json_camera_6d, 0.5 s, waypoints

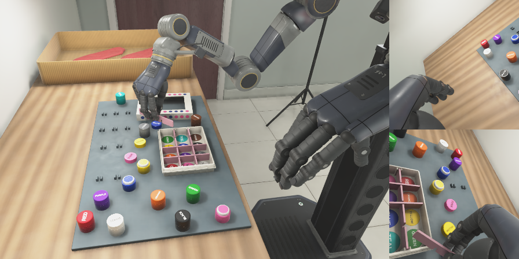R -108 -43 823, -3 82 58, -51 48 -71, 0, tips 15 41 124, 23 54 126, 6 54 125, -10 43 56, -22 42 51. L 164 43 387, -2 82 58, 99 -8 15, 96, tips 15 12 123, 21 -106 124, 4 -106 125, -13 -107 122, -28 -104 102. Base. Camera 513, 3 -82 -57
{"right": {"position": [-0.108, -0.043, 0.823], "rotation": [0.859, 0.317, -0.402, -0.511, 0.483, -0.711], "gripper": 0.000, "thumb": [0.015, 0.041, 0.124], "index": [0.023, 0.054, 0.126], "middle": [0.006, 0.054, 0.125], "ring": [-0.010, 0.043, 0.056], "little": [-0.022, 0.042, 0.051]}, "left": {"position": [0.164, 0.043, 0.387], "rotation": [-0.168, -0.571, 0.803, 0.985, -0.078, 0.151], "gripper": 0.096, "thumb": [0.015, 0.012, 0.123], "index": [0.021, -0.106, 0.124], "middle": [0.004, -0.106, 0.125], "ring": [-0.013, -0.107, 0.122], "little": [-0.028, -0.104, 0.102]}, "base": [0.000, 0.000, 0.000]}

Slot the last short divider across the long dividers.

{"right": {"position": [-0.060, -0.025, 0.799], "rotation": [0.994, 0.084, -0.066, -0.102, 0.571, -0.815], "gripper": 0.000, "thumb": [0.017, 0.056, 0.118], "index": [0.022, 0.047, 0.123], "middle": [0.005, 0.047, 0.122], "ring": [-0.010, 0.043, 0.056], "little": [-0.022, 0.042, 0.051]}, "left": {"position": [0.164, 0.043, 0.387], "rotation": [-0.168, -0.571, 0.803, 0.985, -0.078, 0.151], "gripper": 0.096, "thumb": [0.015, 0.012, 0.123], "index": [0.021, -0.106, 0.124], "middle": [0.004, -0.106, 0.125], "ring": [-0.013, -0.107, 0.122], "little": [-0.028, -0.104, 0.102]}, "base": [0.000, 0.000, 0.000]}
